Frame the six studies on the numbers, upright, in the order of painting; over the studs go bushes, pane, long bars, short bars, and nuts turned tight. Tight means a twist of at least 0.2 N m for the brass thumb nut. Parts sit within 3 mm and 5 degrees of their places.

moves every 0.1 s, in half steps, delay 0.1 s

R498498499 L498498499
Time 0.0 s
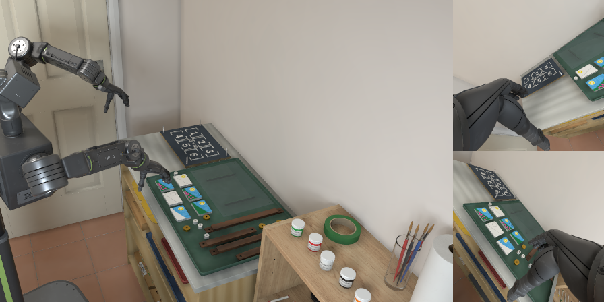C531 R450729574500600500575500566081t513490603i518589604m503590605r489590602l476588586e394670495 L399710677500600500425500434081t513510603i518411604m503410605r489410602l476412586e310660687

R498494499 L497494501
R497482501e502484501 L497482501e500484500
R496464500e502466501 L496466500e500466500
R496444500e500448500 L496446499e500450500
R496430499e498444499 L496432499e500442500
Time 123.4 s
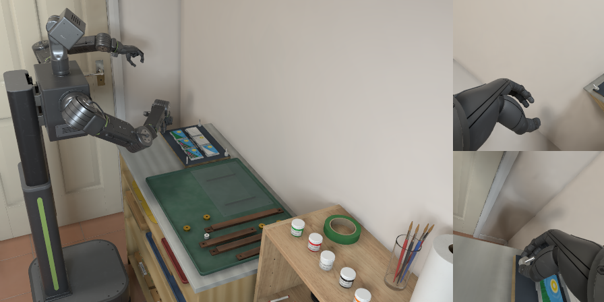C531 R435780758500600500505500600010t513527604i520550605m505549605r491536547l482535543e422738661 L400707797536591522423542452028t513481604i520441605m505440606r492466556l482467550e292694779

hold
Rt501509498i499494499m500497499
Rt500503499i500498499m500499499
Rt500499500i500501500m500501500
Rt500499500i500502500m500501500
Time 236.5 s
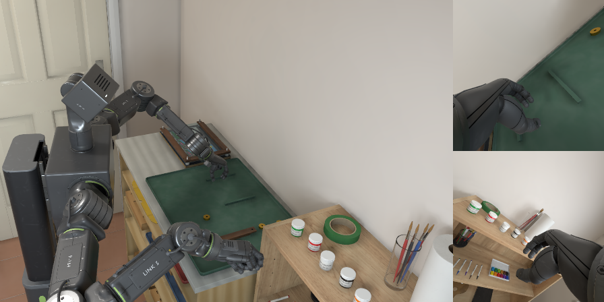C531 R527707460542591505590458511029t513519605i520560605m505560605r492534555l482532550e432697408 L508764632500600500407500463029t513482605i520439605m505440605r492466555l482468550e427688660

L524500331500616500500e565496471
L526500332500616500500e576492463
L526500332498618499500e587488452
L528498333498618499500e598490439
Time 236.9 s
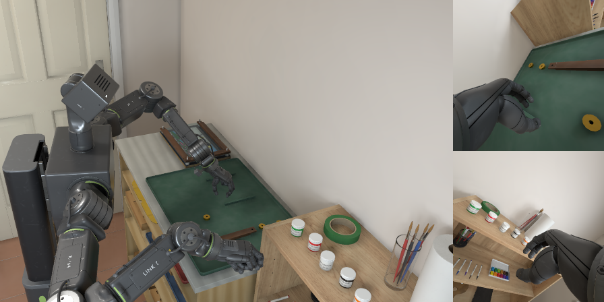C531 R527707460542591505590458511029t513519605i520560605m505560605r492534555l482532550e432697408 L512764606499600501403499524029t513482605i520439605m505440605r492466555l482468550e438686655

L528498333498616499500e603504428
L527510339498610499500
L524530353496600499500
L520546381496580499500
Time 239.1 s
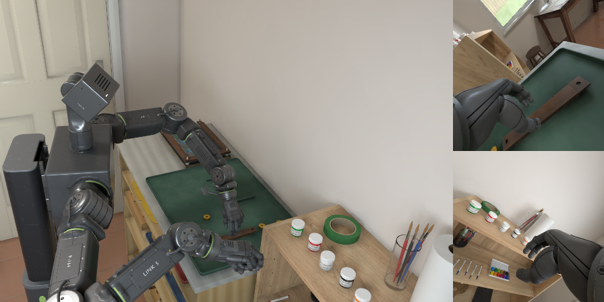C531 R527707460542591505590458511029t513519605i520560605m505560605r492534555l482532550e432697408 L519775571499600500454500589029t513482605i520439605m505440605r492466555l482468550e460699636

L499538502
L497534501
L497522501
hold
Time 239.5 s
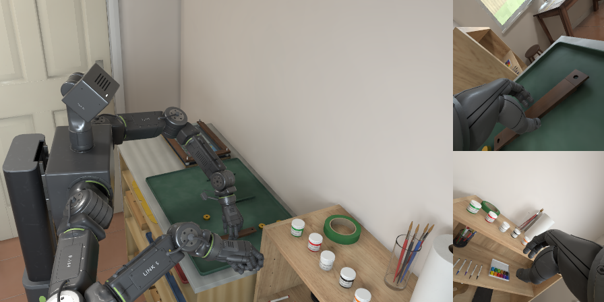C531 R527707460542591505590458511029t513519605i520560605m505560605r492534555l482532550e432697408 L519781571499600500454500589029t513482605i520439605m505440605r492466555l482468550e460703635

hold
hold
hold
Lt500495500i500504500m500505500
hold
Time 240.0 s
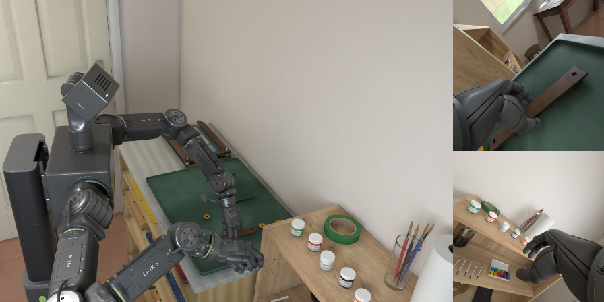C531 R527707460542591505590458511029t513519605i520560605m505560605r492534555l482532550e432697408 L519782571499600500454500589028t513481605i520440605m505441605r492466555l482468550e460704635

Lt500495500i500504500m500505500
Lt500500499i500504500m500500499
Lt500499499i500500501m500501499
Lt500493499i500501500m500503499
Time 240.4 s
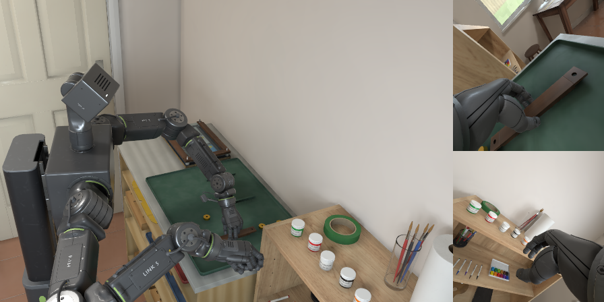C531 R527707460542591505590458511029t513519605i520560605m505560605r492534555l482532550e432697408 L519782571499600500454500589024t513480604i520444606m505443605r492466555l482468550e460704635

Lt501488498i500503499m500506499r500500498l500499498
Lt501486497i499505498m500507498l500500498
L497496501r500500498
L497490501i499506499m500508498r500500498l501500498e502488501
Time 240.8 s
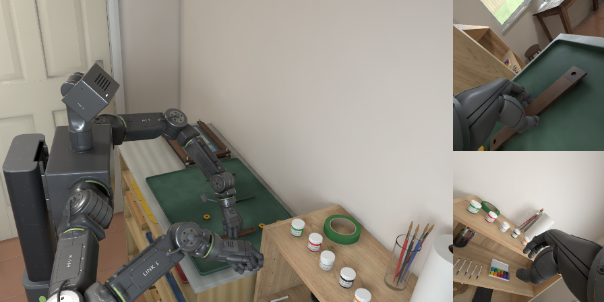C531 R527707460542591505590458511029t513519605i520560605m505560605r492534555l482532550e432697408 L519782571499600500454500589022t513478604i520443605m505444605r492466553l482467548e460704635

L499470502r500500498
L499444502r500500498l501500498
L497420501
L497408501m499507497r500500498l500500498
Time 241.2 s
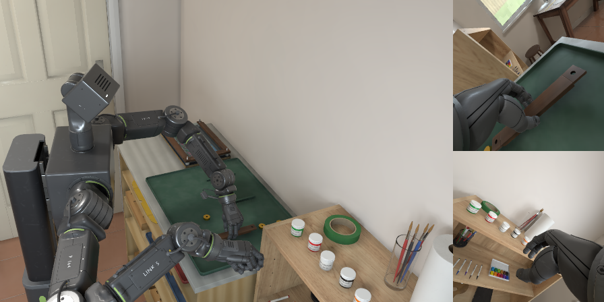C531 R527707460542591505590458511029t513519605i520560605m505560605r492534555l482532550e432697408 L519775571500600500454500589021t513478605i520444606m506444606r492466551l483467546e460699636

L497414501e492450514
L497436501
L497462501r500499498l500499499
L497482501
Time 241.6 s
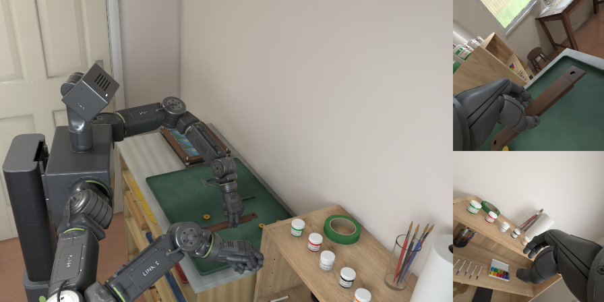C531 R527707460542591505590458511029t513519605i520560605m505560605r492534555l482532550e432697408 L519765571500600500454500589021t513478605i520444606m505444606r492466550l482467545e459693638

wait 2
L497498501r499499499l500499499
hold
B500501500
B498506500
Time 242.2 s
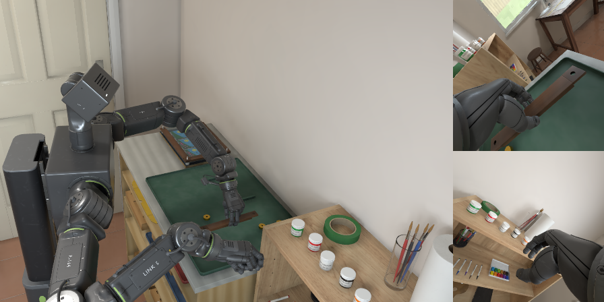C531 R527707460542591505590458511029t513519605i520560605m505560605r492534555l482532550e432697408 L519763571500600500454500589021t513478605i520444606m505444606r491465548l482465543e459692638

B496516500
B492528500
B489540499
B486550499
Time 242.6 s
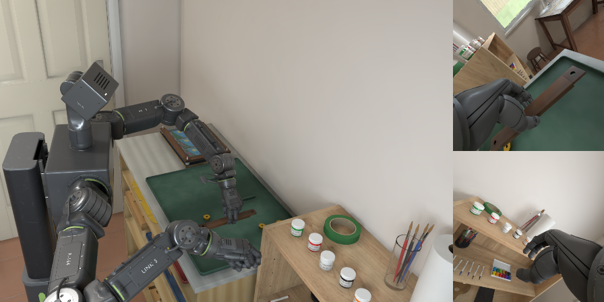C531 R525707464541591505590458510029t513519605i520560605m505560605r492534555l482532550e429697413 L517763575499600501454499589021t513478605i520444606m505444606r491465547l482465543e456692644

B484558499
B483563500
B482565500
B482566500
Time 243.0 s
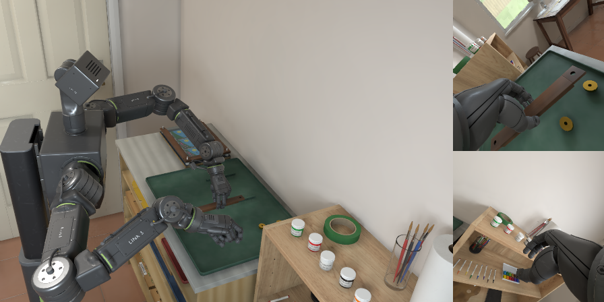C531 R512707489542591505590458510029t513519605i520560605m505560605r492534555l482532550e415697441 L504763600500600500454500589021t513478605i520444606m505444606r491465547l482465543e442692671

B482564499
B484560499
B486553499
B488545500
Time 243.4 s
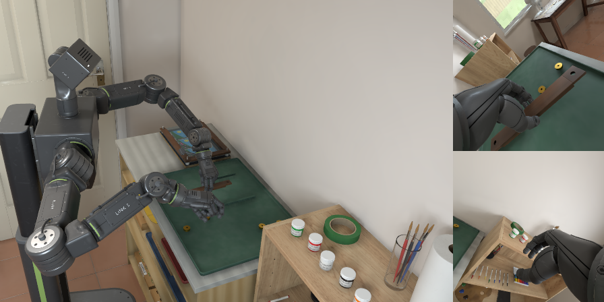C531 R500706513542591504590458510029t513519605i520560605m505560605r492534555l482532550e403697464 L492763624500600500455500589021t513478605i520444606m505444606r491465547l482465543e431692694

B490535500
B493524500
B497511500
hold
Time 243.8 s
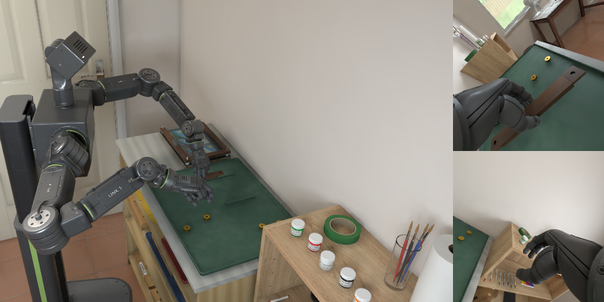C531 R494706526542591504590458510029t513519605i520560605m505560605r492534555l482532550e398697474 L486763637500600500455500589021t513478605i520444606m505444606r491465547l482465543e426692704

hold
hold
hold
hold
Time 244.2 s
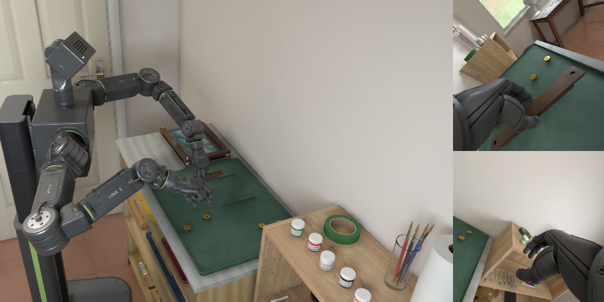C531 R494707524541591505590458510029t513519605i520560605m505560605r492534555l482532550e398697473 L486763635499600500455499589021t513478605i520444606m505444606r491465547l482465543e426692704

hold
Lt499488497i499506498r500499499
hold
hold
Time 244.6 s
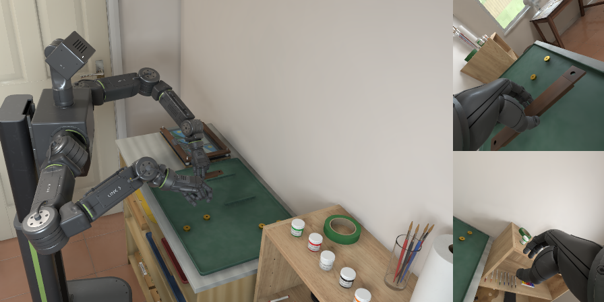C531 R494707525542591505590458510029t513519605i520560605m505560605r492534555l482532550e398697473 L486763636499600500455500589021t512478605i519444605m505444606r491464547l482465543e426692704

hold
hold
L496498511500494500500
L493500525500484500500
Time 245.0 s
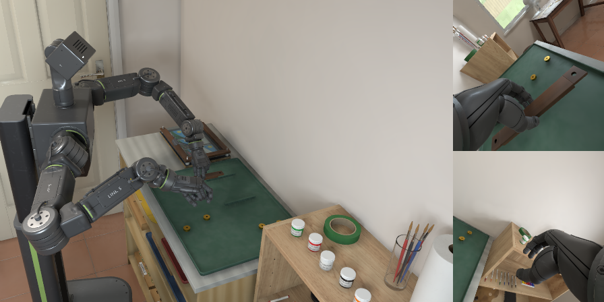C531 R494707525542591505590458510029t513519605i520560605m505560605r492534555l482532550e398697473 L486763636499600500455500589021t512478605i519444605m505444606r491464547l482465543e426692704

L485500561500460500500
L478500597500436500500
L470498634500412500500
L465496654498398499500t501487497
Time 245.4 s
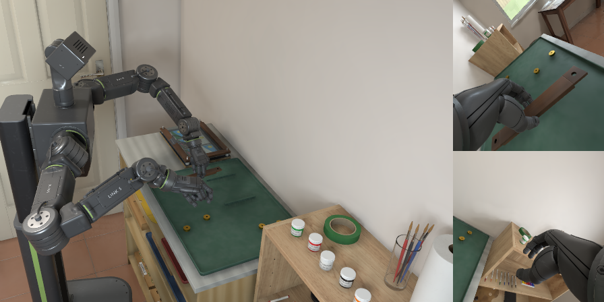C531 R494707524542591505590458510029t513519605i520560605m505560605r492534555l482532550e398697473 L484764646499600501436499577021t512478605i519444605m505444606r491464547l482465543e419687711

L463496664498390499500
L463498668498386499500
L464498672500382500500e395524556
L463498674503382499500
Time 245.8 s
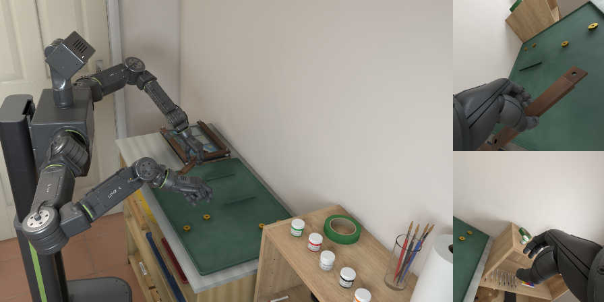C531 R494707525542591505590458510029t513519605i520560605m505560605r492534555l482532550e398697473 L478763671499600499404499529021t512478605i519444605m505444606r491464547l482465543e401689722

L463498674503382499500
L463498674503382499500
L463498674502382501500
L460500675502382501500e466502511
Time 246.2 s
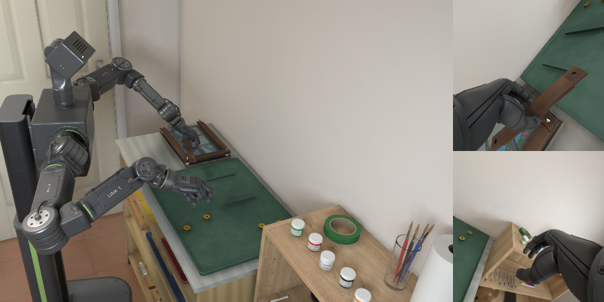C531 R494707525542591505590458510029t513519605i520560605m505560605r492534555l482532550e398697473 L473763698500600499406500466021t512478605i519444605m505444606r491464547l482465543e389691727

L462500676502382501500
L460500675502382501500
L461498674502382501500
L461498674501382503500
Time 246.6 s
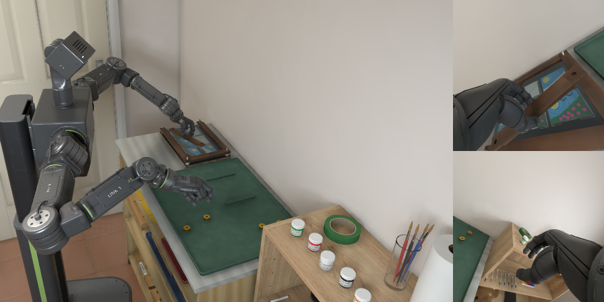C531 R494707525542591505590458510029t513519605i520560605m505560605r492534555l482532550e398697473 L467763725501600499444499417021t512478605i519444605m505444606r491464547l482465543e386691728

L461498674501382503500e536502490
L463500670501382503500e551502483
L462504659502388501500t502487497m500506498e571502478
L466510643502400501500e580512471
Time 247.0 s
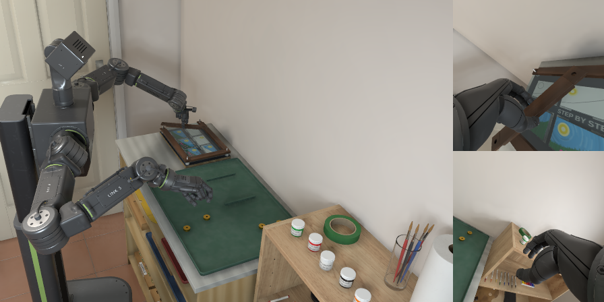C531 R494707525542591505590458510029t513519605i520560605m505560605r492534555l482532550e398697473 L461764752501600499505499400021t512478605i519444605m505444606r491464547l482465543e392692726

L474524608502424501500e579522468
L482534570502450501500
L491530535
L495520513502488501500
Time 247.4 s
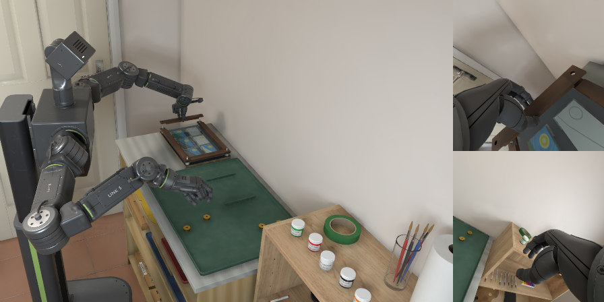C531 R494707525542591505590458510029t513519605i520560605m505560605r492534555l482532550e398697473 L458767769501600499542499409021t513478605i519444605m505444606r491464547l482465543e401694723

hold
hold
hold
hold
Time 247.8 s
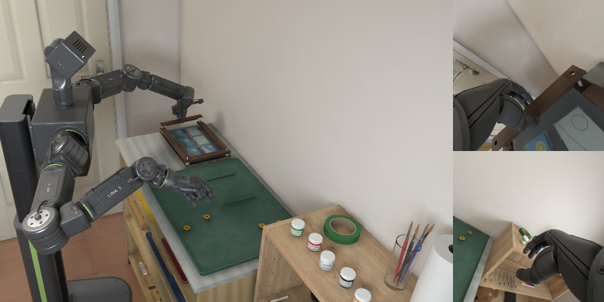C531 R494707525542591505590458510029t513519605i520560605m505560605r492534555l482532550e398697473 L457769771500600500546500411021t513478605i519444605m505444606r491464547l482465543e403696721

hold
hold
L499498497
L500498496
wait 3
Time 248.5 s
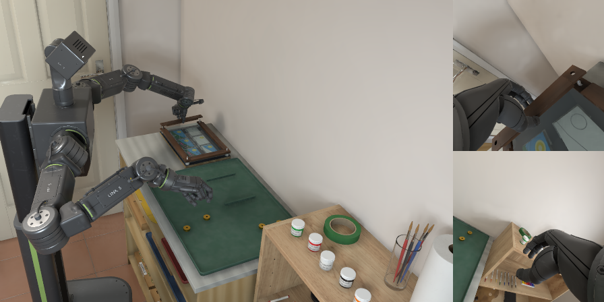C531 R494707525542591505590458510029t513519605i520560605m505560605r492534555l482532550e398697473 L458769770500600500546500411021t513478605i519444605m505444606r491464547l482465543e403696721

hold
Li500506498l501501501
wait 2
Ll501501501
hold
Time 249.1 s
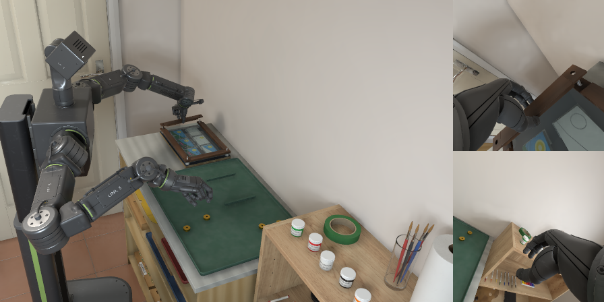C531 R494707525542591505590458510029t513519605i520560605m505560605r492534555l482532550e398697473 L458769770500600500546500411021t513478605i520444605m505444606r491464547l483467544e403696721

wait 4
L499504497495502502500
L500510496493504506500
L501514496493504506500
L501516498496502505500
L498512499
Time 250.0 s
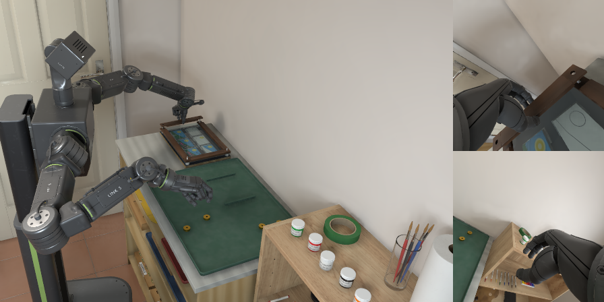C531 R494707525542591505590458510029t513519605i520560605m505560605r492534555l482532550e398697473 L458771770498600497545499411021t513478605i520444605m505444606r491464547l483467544e405698720

hold
hold
hold
hold
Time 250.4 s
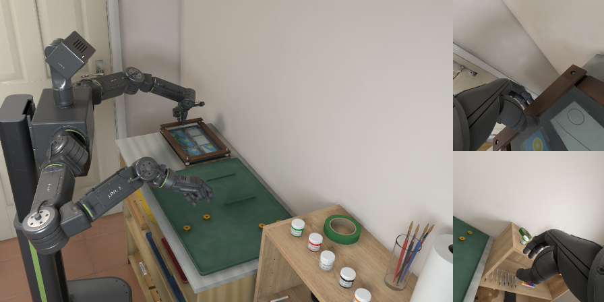C531 R494707525542591505590458510029t513519605i520560605m505560605r492534555l482532550e398697473 L458772770497600497545498411021t513478605i520444605m505444606r491464547l483467544e406698719

L496502500
L496508500
L496510500499500502500
L498510499499500504500
L501506503
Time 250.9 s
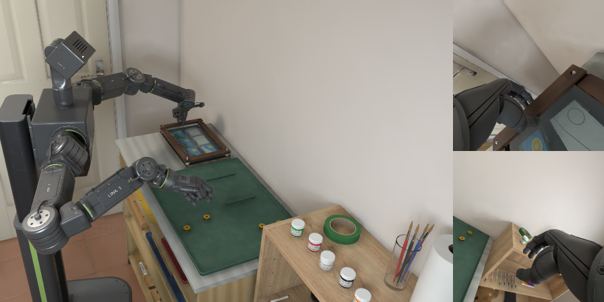C531 R494707525542591505590458510029t513519605i520560605m505560605r492534555l482532550e398697473 L457774770496600496545498411021t513478605i520444605m505444606r491464547l483467544e407699719

L503504503
L502506501
L499508497501500496500
L497508497
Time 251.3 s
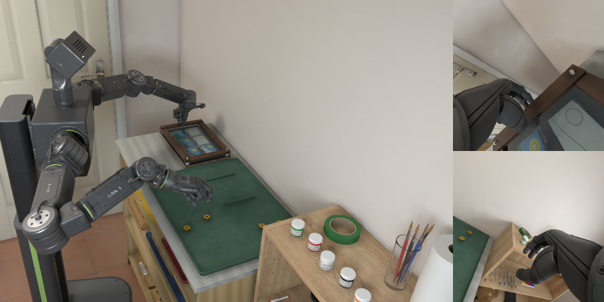C531 R494707525542591505590458510029t513519605i520560605m505560605r492534555l482532550e398697473 L458775770495600496545499411021t513478605i520444605m505444605r491464547l483467544e408701718

L496504499
hold
hold
Lt501490498i499504499m500504499l500501501
Lt500497500i500501500m500502500l500500501
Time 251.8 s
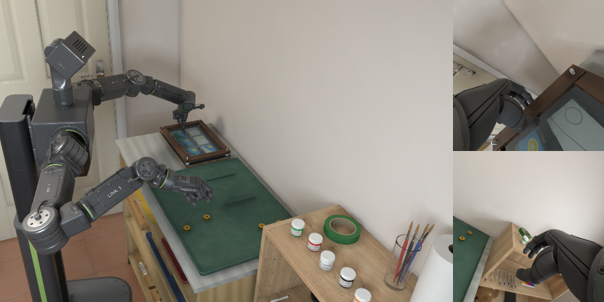C531 R494707525542591505590458510029t513519605i520560605m505560605r492534555l482532550e398697473 L458776770497600497545498411024t513480605i520443605m505443606r491464547l482467544e407701718

Lt500501500i500499500m500499500l500499500
Lt500501500i500499500m500499500l500499500
Lt500502500i500498500m500498500
Lt500502500i500498500m500497500
Lt500503500i500498500
Li500499500
Li500501500
hold
L498498499
L498490499
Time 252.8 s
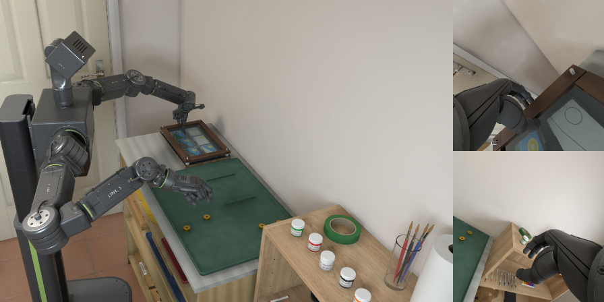C531 R494707525542591505590458510029t513519605i520560605m505560605r492534555l482532550e398697473 L458776770497600497545498411029t513483605i520442605m505440606r491464547l482466544e407701718

L498478499
L498456499i500499500r500501502l501500501
L496436499t500499499r500501503l501501503
L496436499
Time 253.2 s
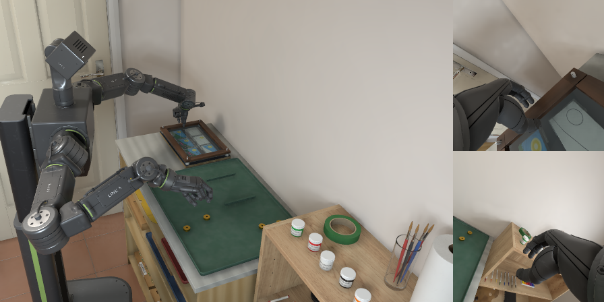C531 R494707525542591505590458510029t513519605i520560605m505560605r492534555l482532550e398697473 L458772770497600497545498411030t513483605i520442605m505440606r491464548l482467545e407699719

L496450499i500499500m500500499r500501505l500500503
L498470499l500500502
Lr500500503l500500502
Lr500500502
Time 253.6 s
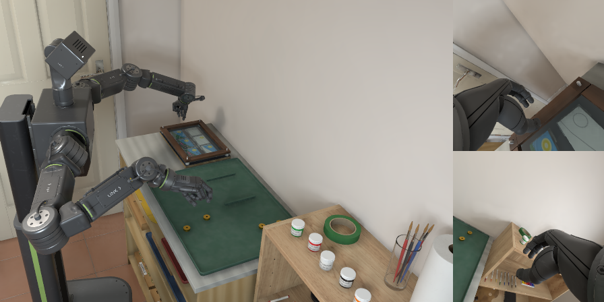C531 R494707525542591505590458510029t513519605i520560605m505560605r492534555l482532550e398697473 L458764770497600497545498411029t513482604i520441605m505440605r492466553l482467548e404695721

Ll500500501
Ll500500501
Lr500500501
B499504500
Lr500501501 B496516500
B492532501
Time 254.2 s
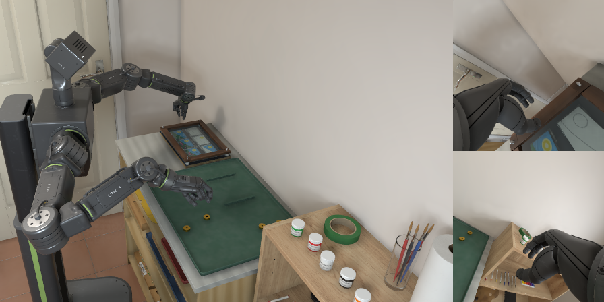C531 R494707525542591505590458510029t513519605i520560605m505560605r492534555l482532550e398697474 L458764770497600497545498411029t513482604i520440605m505440605r492465555l482467550e403695721

B489544501
B488546501
B489540501
B493525501
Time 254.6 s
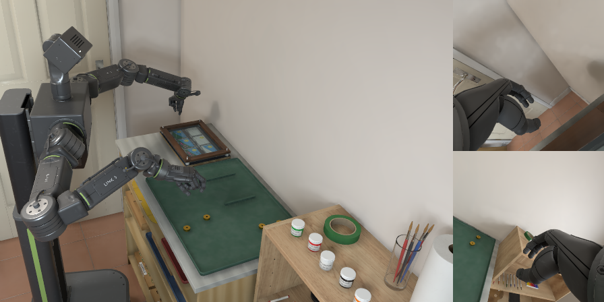C531 R485706543542591504590458511029t513519605i520560605m505560605r492534555l482532550e390697492 L449765788497600496545498411029t513482604i520440605m505440605r492466555l482467550e394695740

hold
hold
L502492488
hold
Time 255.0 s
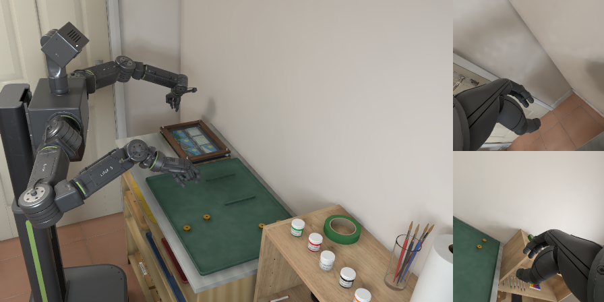C531 R485707545541591505590458510029t513519605i520560605m505560605r492534555l482532550e389697494 L448764790497600497545499411029t513482604i520440605m505440605r492466555l482467550e393695742

hold
hold
hold
hold
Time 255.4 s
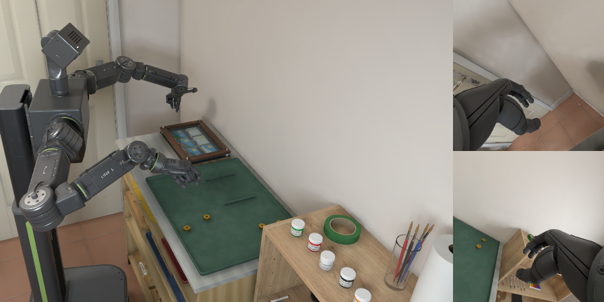C531 R484706546542591505590458511029t513519605i520560605m505560605r492534555l482532550e389697494 L447764791497600496545498411029t513482604i520440605m505440605r492466555l482467550e393695742

hold
hold
hold
hold
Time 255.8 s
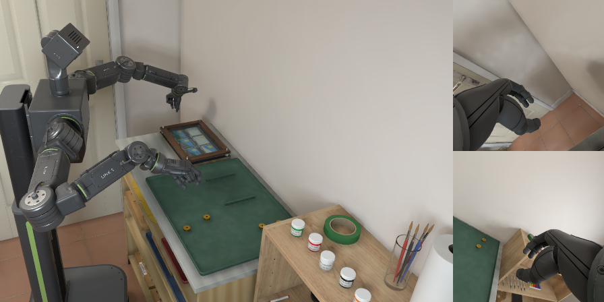C531 R484707546542591505590458510029t513519605i520560605m505560605r492534555l482532550e389697494 L447764791497600497545498411029t513482604i520440605m505440605r492466555l482467550e393695742

L500498489500504500500t500502500i500497500m500497500
L506498472500510500500e492490503
L514498435500522500500e484474509
L525498396501536498500
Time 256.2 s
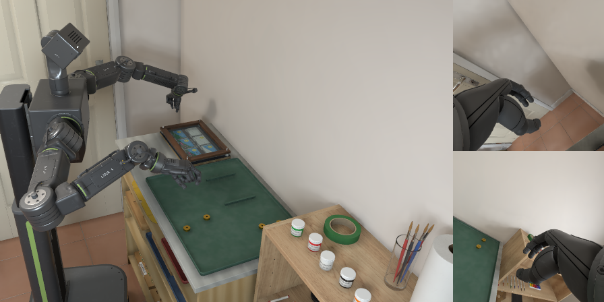C531 R484707546542591505590458511029t513519605i520560605m505560605r492534555l482532550e389697494 L448764789497600497543499410033t513483604i520438605m505438605r492466555l482467550e392693742

L532498360501550498500
Re504498501 L537498336501558498500e492468503
L541498325500562500500e506468496
L543498321498564499500e523476490
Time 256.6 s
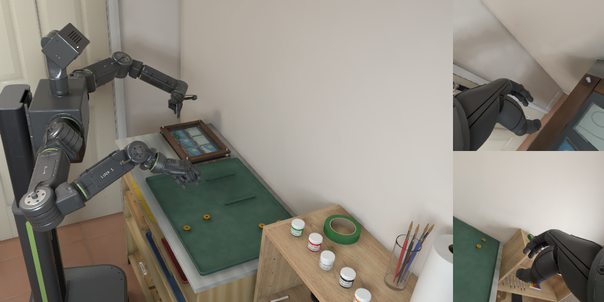C531 R484707546542591505590458511029t513519605i520560605m505560605r492534555l482532550e389697494 L453764768497600499518500402034t513484604i520437605m505437605r492466555l482467550e390688744

L542500319498564499500e534486483
L542500319498566499500e540488479
L542500319498566499500e555490470
L542498319498566499500e561492463
